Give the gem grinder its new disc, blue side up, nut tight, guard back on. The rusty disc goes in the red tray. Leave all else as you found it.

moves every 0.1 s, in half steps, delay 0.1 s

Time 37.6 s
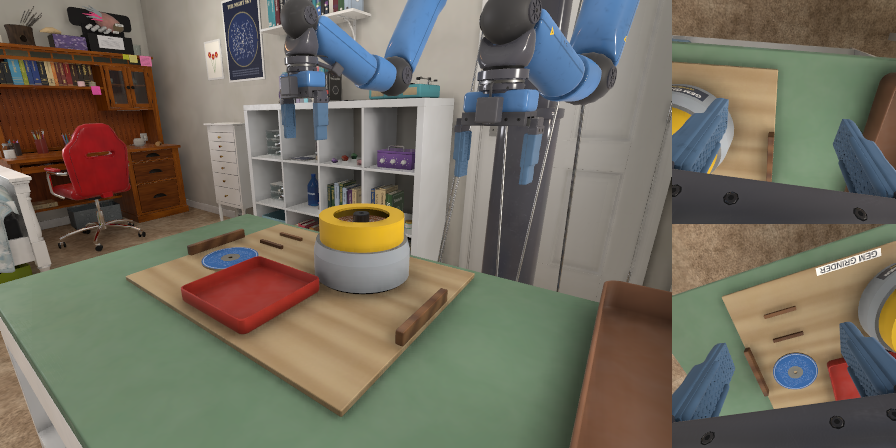C518 R483514451500600500570500429094e538480504 L563528393500600500570500429094e624488441

hold
B501499500
B504497501
B509494502
B514492503
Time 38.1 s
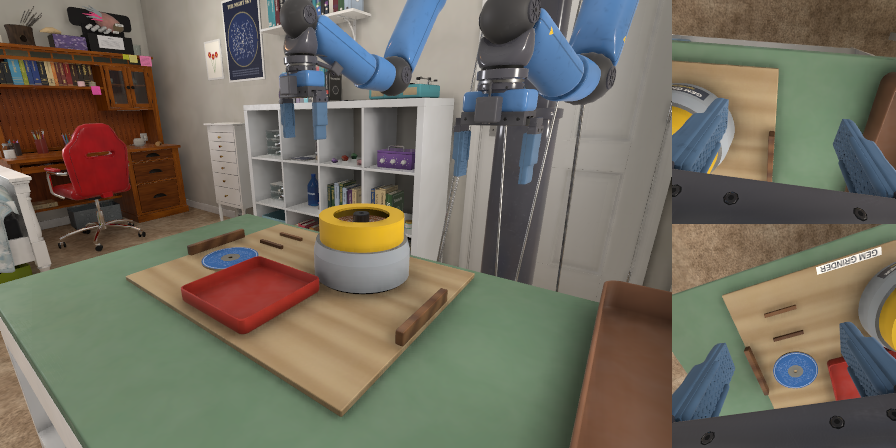C518 R482514451500600500570500429094e537480504 L562528393500600500571500429094e623488441

B518489503
B521486504
B524484505
B527483505
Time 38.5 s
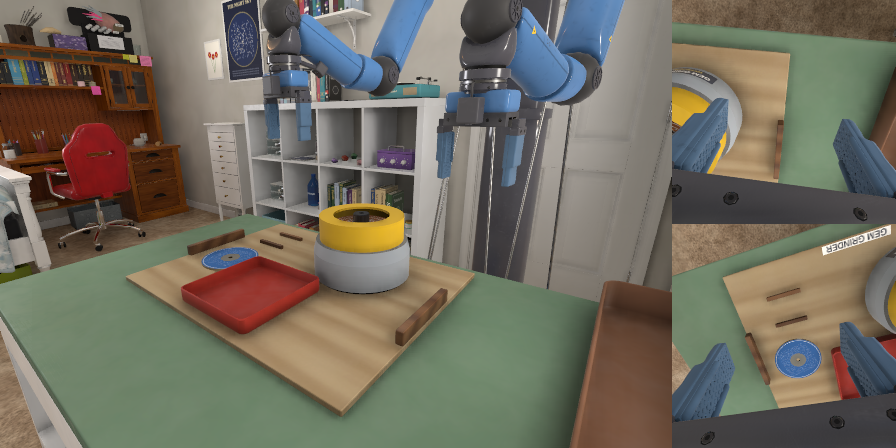C518 R471514446500600500571500430094e526480500 L552528390500600500572500430094e613488438

B529482506
L500500500 B531480506
B532479507
B533479507
